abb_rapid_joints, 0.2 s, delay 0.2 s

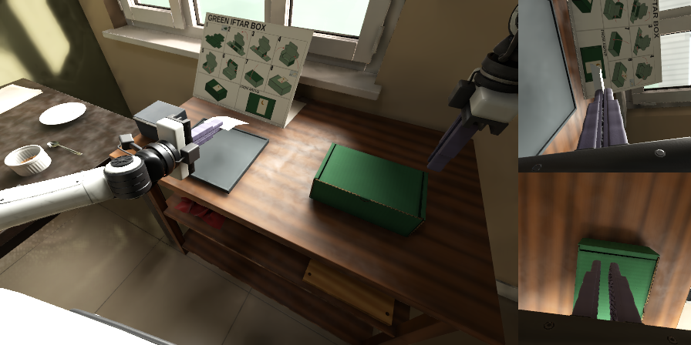R joints 108 29 -110 66 -71 87 -45, 578 -229 147, 0 0 -100, -98 21 0, 12. L joints 24 67 -45 121 164 35 -7, 585 269 130, 96 -19 -19, 19 -4 98, 0. Torso joints 290. Base. Head 17 47. Camera 146 23 479, 65 20 -73, 29 -96 0
T_ROB_R: MoveAbsJ [108.1,29.4,-109.7,65.6,-71.2,87.3,-44.9], vmax, fine, tool0;
T_ROB_R: g_MoveTo 12.4;
T_ROB_L: MoveAbsJ [23.5,66.7,-45.4,121.1,163.7,35.0,-7.3], vmax, fine, tool0;
T_ROB_L: g_MoveTo 0.0;
Set_torso [289.8];
Set_base [0.0,0.0,0.0];
Set_head [16.8,47.0];

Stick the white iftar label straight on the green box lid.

T_ROB_R: MoveAbsJ [107.9,29.5,-109.7,65.7,-71.2,87.1,-44.9], vmax, fine, tool0;
T_ROB_L: MoveAbsJ [33.5,51.5,-57.1,123.2,163.1,51.0,-15.0], vmax, fine, tool0;
Set_torso [290.7];
Set_base [0.1,-0.2,0.0];
